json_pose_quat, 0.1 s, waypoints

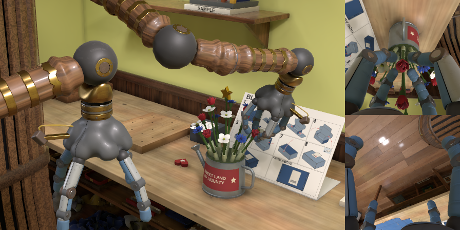R 497 -234 327, 0 0 -100, 0 100 0, 195, tips 0 -110 179, 109 0 179, 0 109 179, -109 0 179. L 582 478 251, -42 12 -90, 46 -83 -33, 37, tips 0 28 179, 28 0 179, 0 -29 179, -28 0 179. Camera 1037 -911 816, -46 82 -34, 87 49 2
{"right": {"position": [0.497, -0.234, 0.327], "rotation": [0.001, 0.000, -1.000, 0.000], "gripper": 0.195, "thumb": [0.000, -0.110, 0.179], "index": [0.109, 0.000, 0.179], "middle": [0.000, 0.109, 0.179], "ring": [-0.109, 0.000, 0.179]}, "left": {"position": [0.582, 0.478, 0.251], "rotation": [0.119, -0.936, -0.270, 0.191], "gripper": 0.037, "thumb": [0.000, 0.028, 0.179], "index": [0.028, 0.000, 0.179], "middle": [0.000, -0.029, 0.179], "ring": [-0.028, 0.000, 0.179]}}

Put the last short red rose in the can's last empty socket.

{"left": {"position": [0.596, 0.474, 0.281], "rotation": [0.121, -0.936, -0.271, 0.190], "gripper": 0.038, "thumb": [0.000, 0.029, 0.179]}}
